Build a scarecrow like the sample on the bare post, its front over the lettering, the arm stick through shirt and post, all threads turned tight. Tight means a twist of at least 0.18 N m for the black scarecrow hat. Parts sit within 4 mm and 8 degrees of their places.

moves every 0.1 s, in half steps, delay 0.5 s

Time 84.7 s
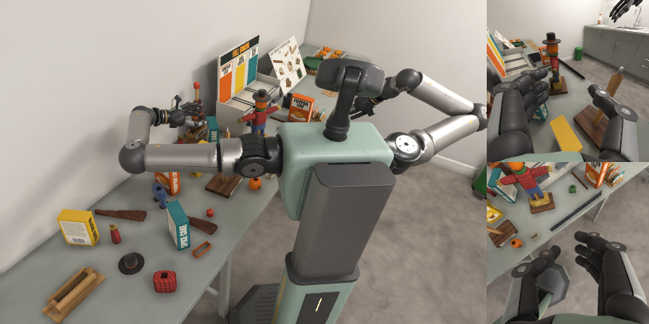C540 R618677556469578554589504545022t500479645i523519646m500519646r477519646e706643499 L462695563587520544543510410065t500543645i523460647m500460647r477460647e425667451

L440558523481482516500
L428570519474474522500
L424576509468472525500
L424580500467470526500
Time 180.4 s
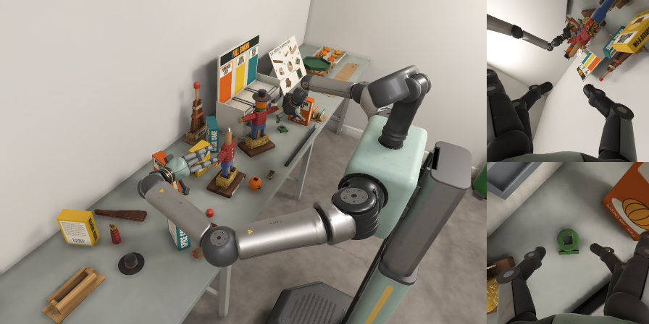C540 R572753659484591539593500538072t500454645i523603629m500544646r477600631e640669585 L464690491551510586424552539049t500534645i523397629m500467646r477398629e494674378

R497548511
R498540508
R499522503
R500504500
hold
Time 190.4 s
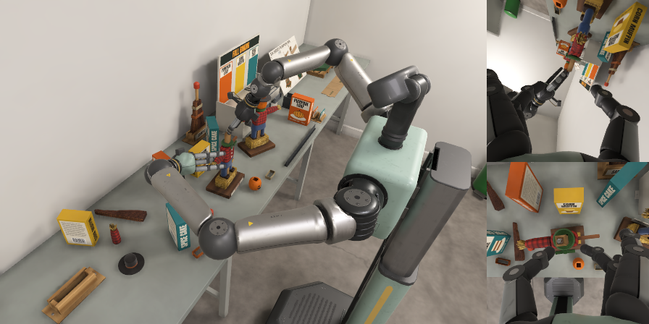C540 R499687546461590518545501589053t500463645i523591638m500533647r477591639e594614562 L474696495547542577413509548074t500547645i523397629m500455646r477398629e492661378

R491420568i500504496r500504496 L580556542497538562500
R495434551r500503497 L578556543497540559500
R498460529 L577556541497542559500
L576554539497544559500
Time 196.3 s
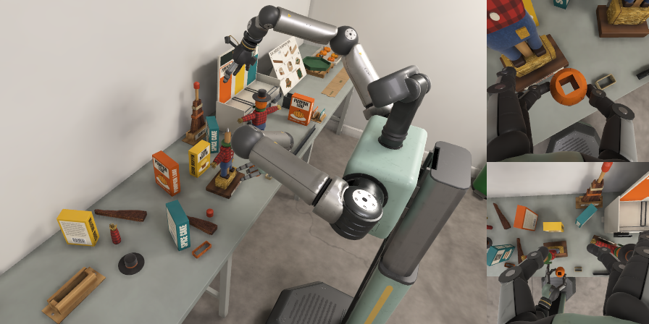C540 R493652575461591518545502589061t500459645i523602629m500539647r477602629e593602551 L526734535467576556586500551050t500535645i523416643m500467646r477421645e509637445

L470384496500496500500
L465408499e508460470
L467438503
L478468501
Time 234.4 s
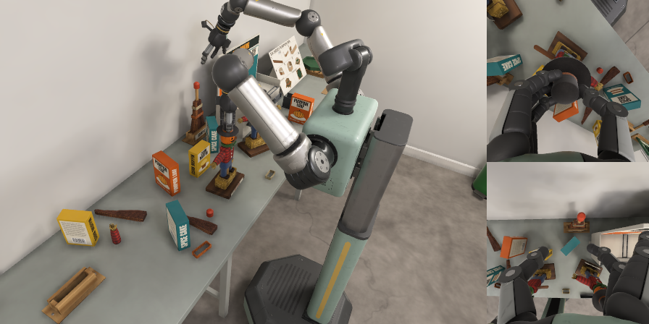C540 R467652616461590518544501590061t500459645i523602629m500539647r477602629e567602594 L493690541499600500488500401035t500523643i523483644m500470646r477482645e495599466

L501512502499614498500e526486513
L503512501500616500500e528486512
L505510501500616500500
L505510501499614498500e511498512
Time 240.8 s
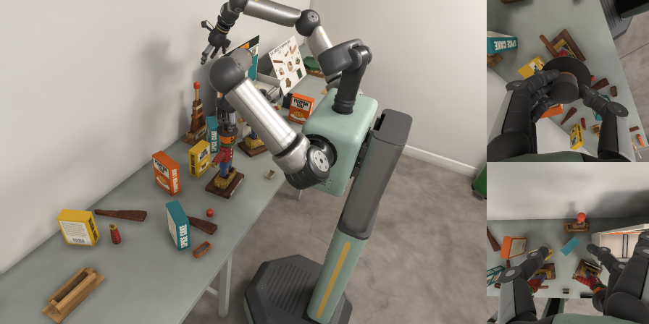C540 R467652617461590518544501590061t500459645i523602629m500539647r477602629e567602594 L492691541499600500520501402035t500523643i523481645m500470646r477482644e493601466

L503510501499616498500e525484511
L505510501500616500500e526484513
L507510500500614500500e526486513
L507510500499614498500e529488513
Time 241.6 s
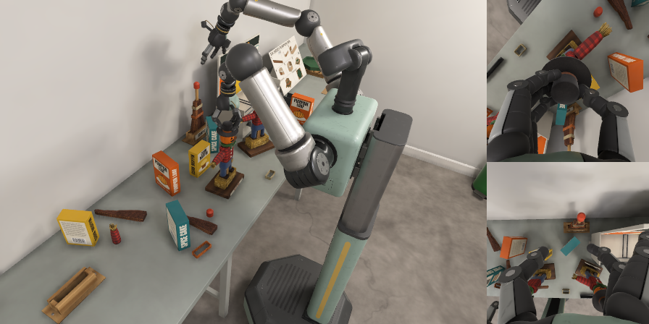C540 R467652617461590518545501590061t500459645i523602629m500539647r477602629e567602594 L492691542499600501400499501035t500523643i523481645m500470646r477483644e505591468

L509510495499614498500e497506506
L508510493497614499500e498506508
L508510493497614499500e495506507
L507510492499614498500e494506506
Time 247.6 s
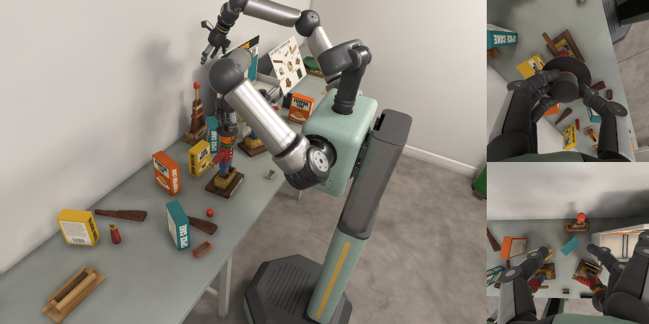C540 R467652617461590518545501590061t500459645i523602629m500539647r477602629e567602594 L492691541500600500533500406036t500524644i523481645m500470647r477482645e492602467

L501512502500592500500i500506499
L501514502500592500500
L501514502500590500500
L501514502500590500500
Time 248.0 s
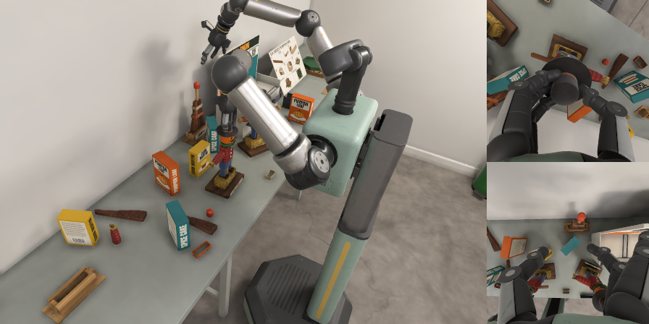C540 R467652617461590518544501590061t500459645i523602629m500539647r477602629e567602594 L492692541500600500460500408034t500523644i523482644m500470647r477484644e494600467

L503516501498590501500
L504516502498592501500
L504516502500592500500t500478491i500506498m500518496
L504514502500590500500
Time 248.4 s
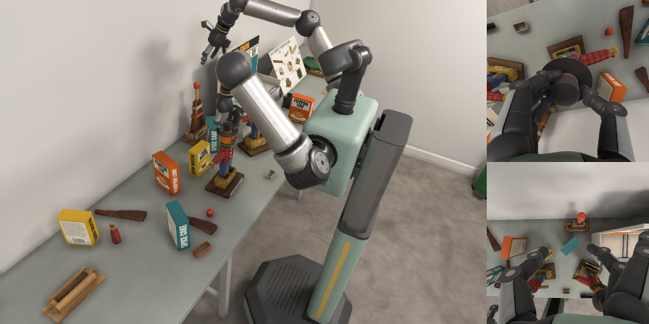C540 R467652616461590518544501590061t500459645i523602629m500539647r477602629e567602594 L491692542500600501416501446034t500523644i523483645m500471646r477484644e497597467

L505514501498590501500
L505516501498590501500
L507516500500592500500
L506516499500592500500
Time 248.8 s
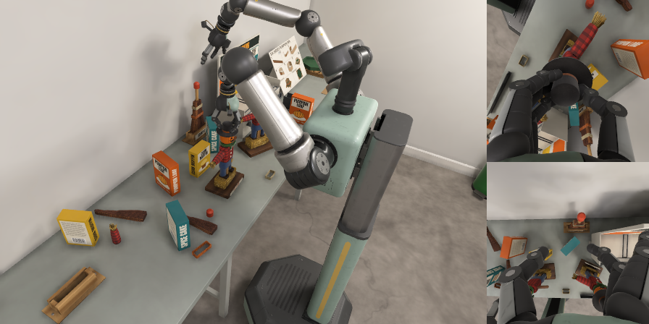C540 R467652617461590518545501590061t500459645i523602629m500539647r477602629e567602594 L491693542500600501400500510034t500523644i523483645m500471646r477485644e501594468

L508516498500592500500
L508514498500590500500
L507514496502590499500
L507516496502590499500
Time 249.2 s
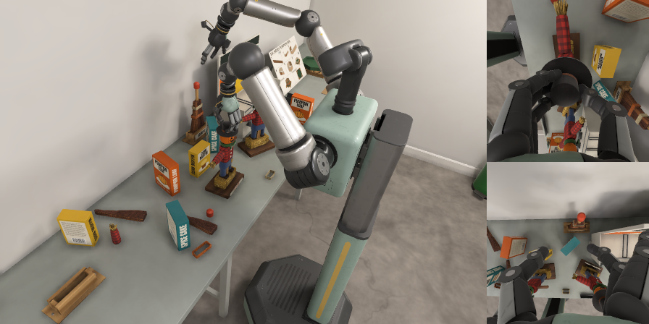C540 R467652617461590518545501590061t500459645i523602629m500539647r477602629e567602594 L492693543500600500428500569034t500522643i523482645m500470646r477484644e505592470

L506516494500592500500
L506514494500592500500
L505514493502590499500
L503516494501590497500
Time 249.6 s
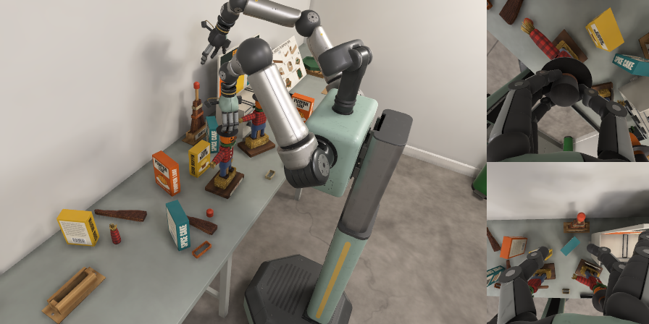C540 R467652617461590518545501590061t500459645i523602629m500539647r477602629e567602594 L492693543500600500487500599034t500522643i523482645m500470646r477484644e510589471

L503516494501590497500
L502514492501590497500
L500516493501574497500
L500516493501556497500
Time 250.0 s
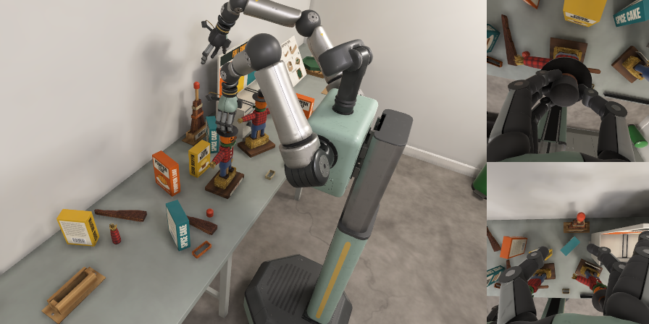C540 R467652617461590518545502590061t500459645i523602629m500539647r477602629e567602594 L493693543499600500559500581034t500522643i523482645m500470646r477484644e516586472

L500516496501548497500
L500516496499546498500
L500516496499544498500
L500516496501542497500
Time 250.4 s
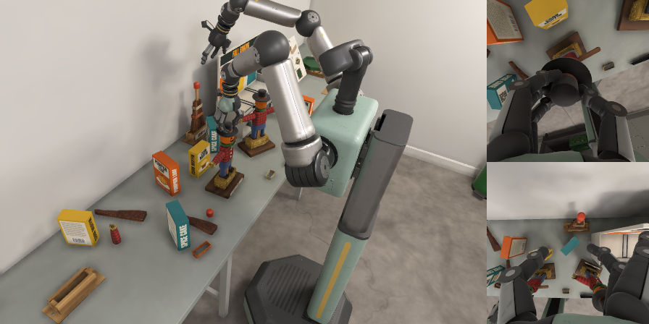C540 R467652617461590518545502590061t500459645i523602629m500539647r477602629e567602594 L494693542499600500592501539034t500522643i523482644m500470646r477484644e521584473

L500516496501544497500
L500518496499544498500
L498518497499530498500
hold
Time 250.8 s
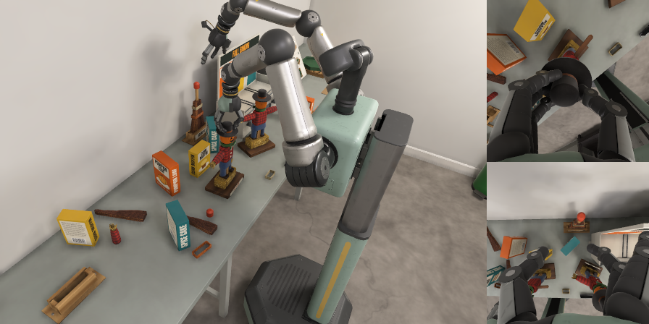C540 R467652617461590518544501590061t500459645i523602629m500539647r477602629e567602594 L494693542499600500600501507034t500522643i523482644m500470646r477484644e524584474

hold
L500512496e478508501
L501506497t500484495i500505499m500514498r500503500e476508498
Lt500494499i500502500m500505500r500501500
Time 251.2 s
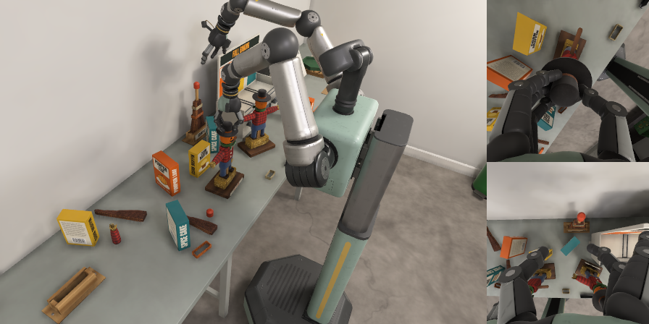C540 R467652617461590518544501590061t500459645i523602629m500539647r477602629e567602594 L493693542499600501598502478034t500522643i523482644m500470646r477484644e526583475

L501506497t500501500i500499500m500501500r500500499
L502506496499500498500m500499500r500499500
Lt500500499i500499500
Lt500500499i500498500m500498500r500498500
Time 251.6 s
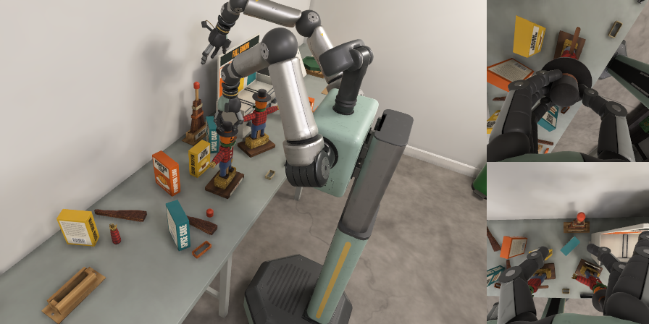C540 R467652617461590518545502590061t500459645i523602629m500539647r477602629e567602594 L493693542499600501597501477034t500522643i523482645m500470646r477484644e524583474

Lt500502499i500496500m500496500r500496500
Lt500507500i500489501m500491501r500488501
Lt500510501i500485501m500489501r500483502
Li500489501m500488501r500486502
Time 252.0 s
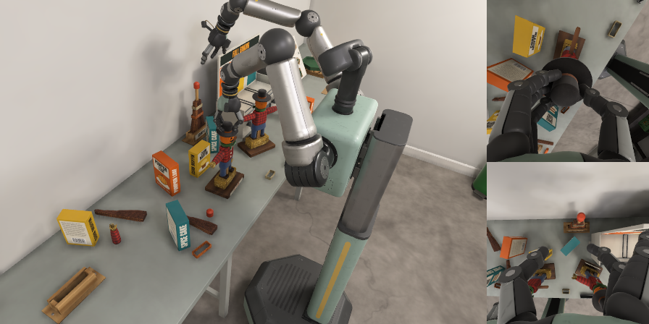C540 R467652617461590518545502590061t500459645i523602629m500539647r477602629e567602594 L493693542500600500597500477037t500525644i523481645m500469646r477483644e524583474

Lt500505501i500494501m500488501r500493501
Lt500503501i500497501m500489501r500497501
Lm500491501
Lm500497501
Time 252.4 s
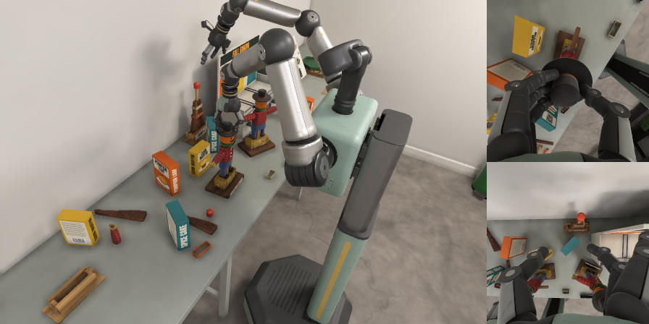C540 R467652617461590518545502590061t500459645i523602629m500539647r477602629e567602594 L493693542500600500597500477044t500529643i523473645m500467645r477474645e524583474

Li500499501m500504501r500499501
Lm500505500
Lm500505500
L500504496499492498500i500499500m500505500r500499500
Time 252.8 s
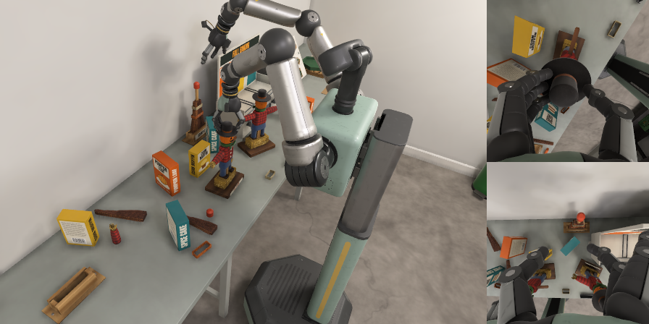C540 R467652617461590518545502590061t500459645i523602629m500539647r477602629e567602594 L494693542500600500597501477057t500534644i523467646m500459646r477468646e524583474

L498498497498456497500m500505500e450516490
L496490498498414497500m500505500e410530476
L496490498498394497500e406538478
L498496497497392499500m500502500e438534492
L502498499497390502500
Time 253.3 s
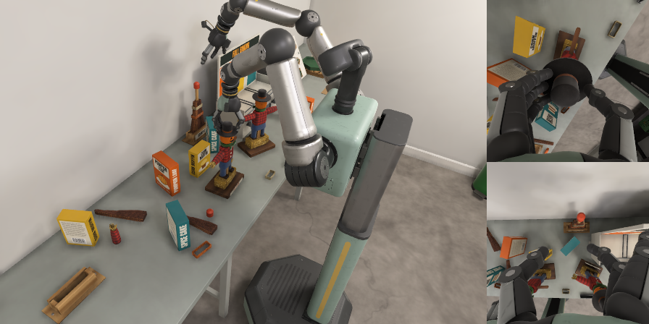C540 R467652617461591518544502590061t500459645i523602629m500539647r477602629e567602594 L493693542499600500598501479054t500535645i523468646m500463646r477468646e524583474

L504498500497390502500
L503498501497390502500
L500500500498390501500
L497500499498390501500
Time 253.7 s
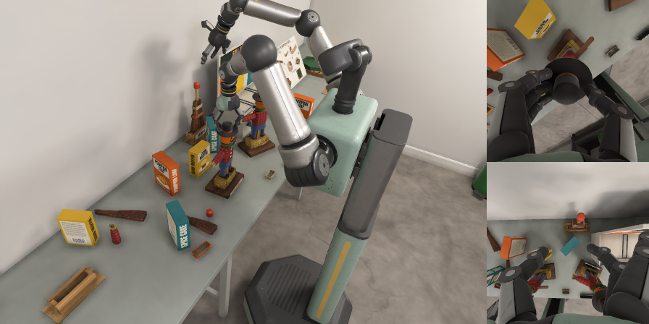C540 R467652617461591518544501590061t500459645i523602629m500539647r477602629e567602594 L492691542502600500588498548050t500535645i523467646m500467647r477467646e507590469

L496500498498390501500
L499500498497390502500
L501500497497392502500e481522507
L501500497498392501500
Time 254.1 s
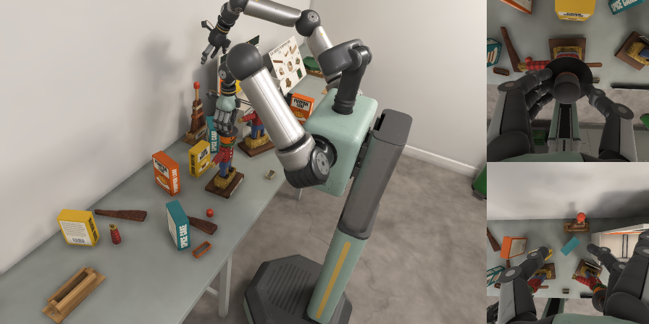C540 R467652617461590518545502590061t500459645i523602629m500539647r477602629e567602594 L493691543501600499534500594050t500535645i523467646m500467647r477467646e501595468

L498498497499390503500e486516504
L499500494497390502500
L500498496497390502500
L500500496498390501500e494510501
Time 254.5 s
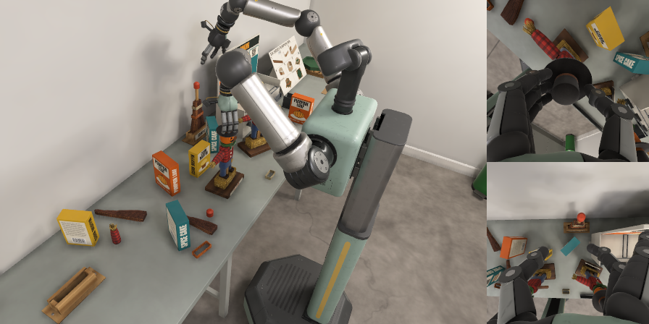C540 R467652617461591518544501590061t500459645i523602629m500539647r477602629e567602594 L492691543502600499453501588050t500535645i523467646m500467647r477467646e495600468

L500500496498390501500e502498499
L500498493498392501500e502498499
L503498494498390501500e496504500
L503498494497390502500e498502501
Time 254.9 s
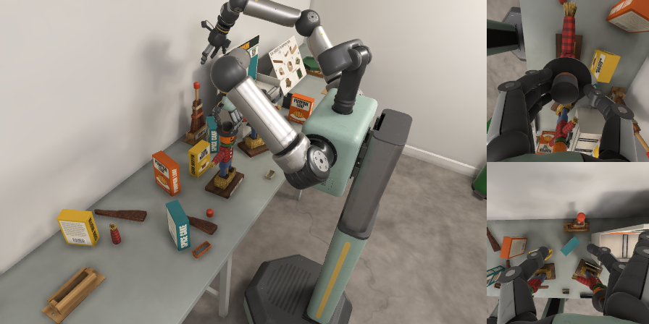C540 R467652617461590518545502590061t500459645i523602629m500539647r477602629e567602594 L491691542501600499403501526050t500535645i523467646m500467647r477467646e491604469

L503498494497390502500t500498500i500501500m500502500r500502500e497504502
L504500495498390501500t500495500i500505500m500505500r500505500e498502501
L502500496498398501500t500492500i500508500m500509500r500508500e500500500
L502498496499436503500t500489500i500511500m500511500r500510500
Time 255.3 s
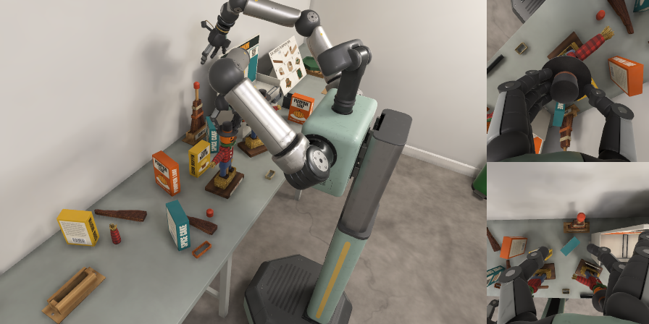C540 R467652617461590518545502590061t500459645i523602629m500539647r477602629e567602594 L491691542502600499421501439050t500535645i523467646m500467647r477467646e491603468

L502498496501476502500t500496499i500501500m500502499r500501500
L501500495500496500500t500490497i500502499m500505498r500502499
L500498496t500483493i500505497m500510496r500505497
Lt500481492i500507497m500513496r500508497
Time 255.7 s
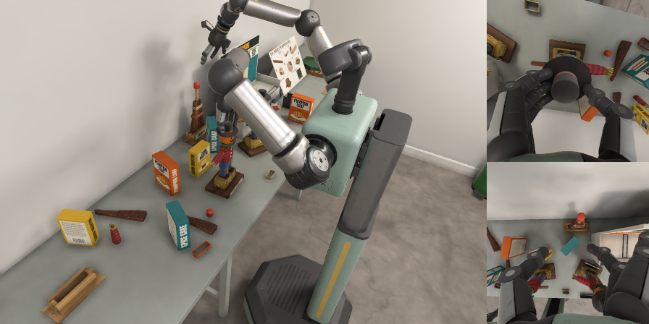C540 R467652617461591518545502590061t500459645i523602629m500539647r477602629e567602594 L491691541502600499489499401044t500532645i523471646m500470647r477471646e491603467

L501500497t500479493i500511498m500518496r500511498
L502508499m500521496r500508499
L502518499500504500500
L502522499500524500500t500481493m500522495
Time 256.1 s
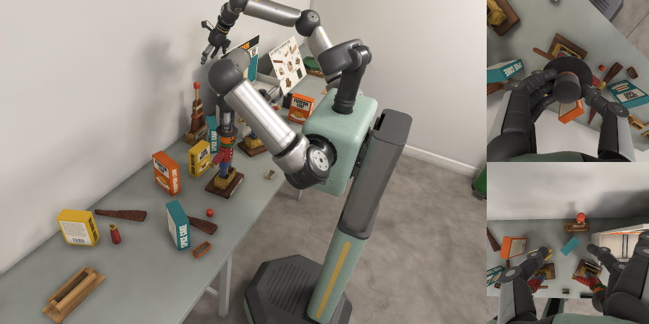C540 R467652617461591518545502590061t500459645i523602629m500539647r477602629e567602594 L492691541501600499500499400038t500526644i523475646m500470647r477475646e491603467

L502520499499544498500i500507498r500501500
L502516499499554498500t500480492m500518496r500502499
L503514501499556498500
L504516500500556500500
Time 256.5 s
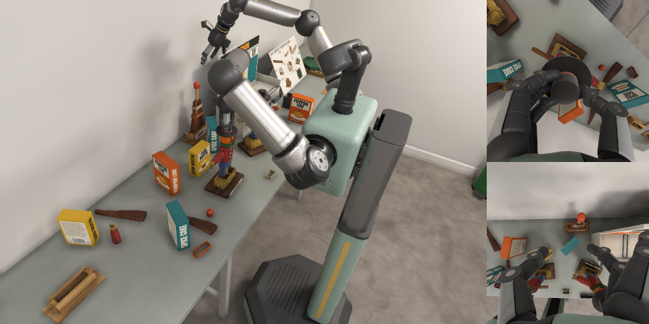C540 R467652617461590518544501590061t500459645i523602629m500539647r477602629e567602594 L491692541501600500499500400035t500523643i523480645m500470646r477484644e490604467

L504516500500556500500
L504514500497558499500
L504514500497558499500
L504516500500556500500
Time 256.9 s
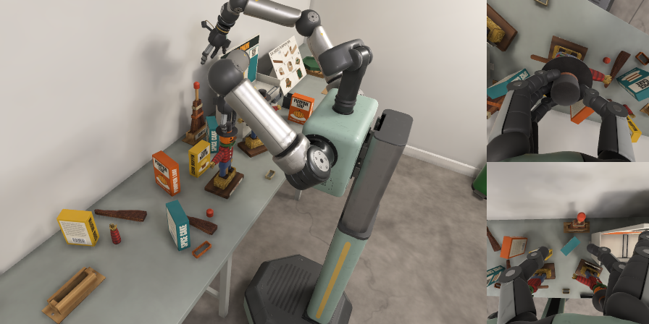C540 R467652617461590518545501590061t500459645i523602629m500539647r477602629e567602594 L491693541501600500469501405035t500523643i523480645m500470646r477486643e491603467

L506516499500558500500
L506516499498558501500
L506516499498558501500
L506516499499558498500
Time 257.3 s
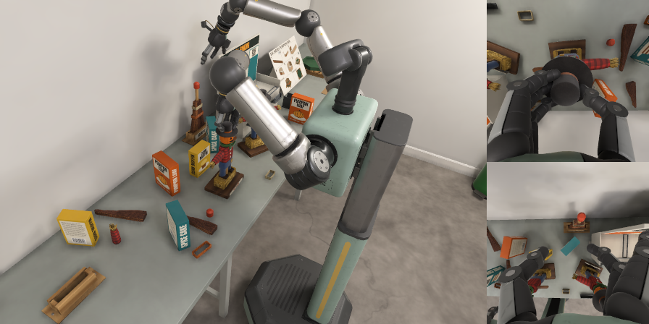C540 R467652617461590518545501590061t500459645i523602629m500539647r477602629e567602594 L491693542502600500430501428035t500523643i523480645m500471646r477486643e493601468

L505516497499558498500
L505514497500558500500
L507514496500558500500
L507516496500558500500
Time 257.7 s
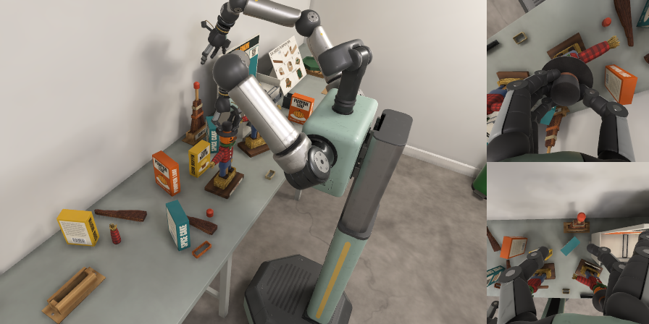C540 R467652617461590518545501590061t500459645i523602629m500539647r477602629e567602594 L491693542501600500407501462035t500523643i523480645m500471646r477486643e495599468

L507516496500558500500
L507516496500558500500
L507514496500558500500
L506514494500558500500
